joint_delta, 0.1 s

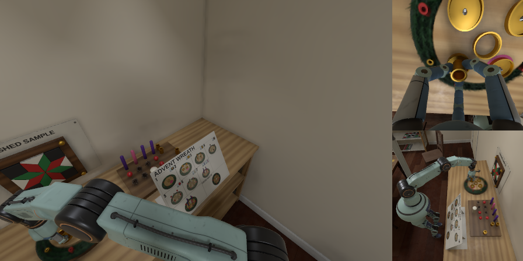R joints -32 68 45 -4 62 148, 584 371 69, 3 0 -100, -41 -91 -1, 21, tips 0 -18 146, 21 6 146, -12 11 145. Torso joints 315. Base. Camera 29 149 782, 56 -57 -60, -71 -70 0

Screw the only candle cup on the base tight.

R500502497500502479485t500522488i468490481m519484486 B500500500
